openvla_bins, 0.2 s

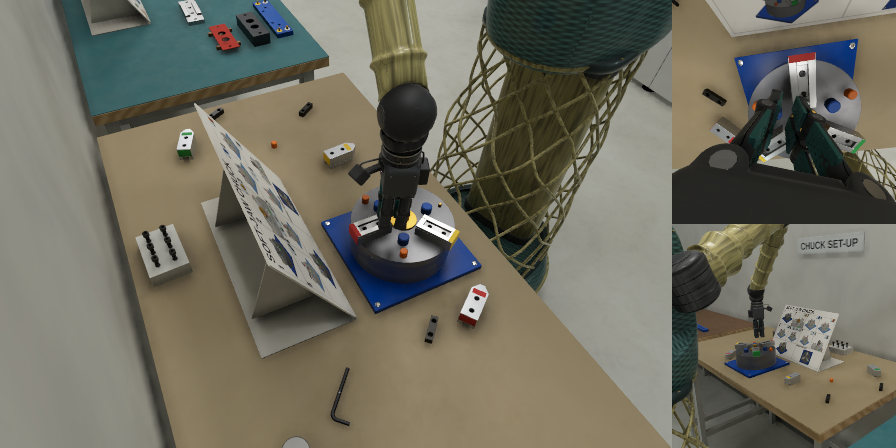R 103 -16 902, -1 65 76, -2 -76 65, 16. Base. Camera 832, 1 -65 -76

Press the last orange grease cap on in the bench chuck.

103 98 153 127 106 104 37 128 128 128
